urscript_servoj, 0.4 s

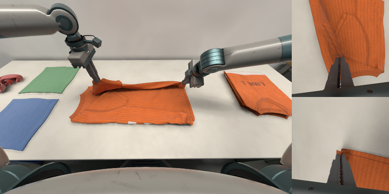R joints 116 49 -122 133 -117 67 0, 576 -242 862, 49 0 -87, -87 0 -49, 3. L joints 117 50 -107 118 106 -86 -26, 521 261 935, 1 0 -100, -100 1 -1, 4. Torso joints 570. Base. Head 0 52. Camera 130 0 1288, 61 0 -79, 0 -100 0
servoj([2.0204, 0.8557, -2.1289, 2.3135, -2.0375, 1.1737, 0.0002]) # right
rq_move(249) # right
servoj([2.0379, 0.8805, -1.8684, 2.0539, 1.8501, -1.4944, -0.4582]) # left
rq_move(248) # left
set_torso([0.570])
set_base([0.000, 0.000, 0.0000])
set_head([-0.0004, 0.9074])

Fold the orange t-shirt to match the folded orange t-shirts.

servoj([1.9639, 0.8736, -2.1637, 2.4363, -2.2940, 1.2358, 0.1734]) # right
rq_move(255) # right
servoj([1.9841, 0.9411, -1.9023, 2.2471, 1.7576, -1.4256, -0.3252]) # left
rq_move(254) # left
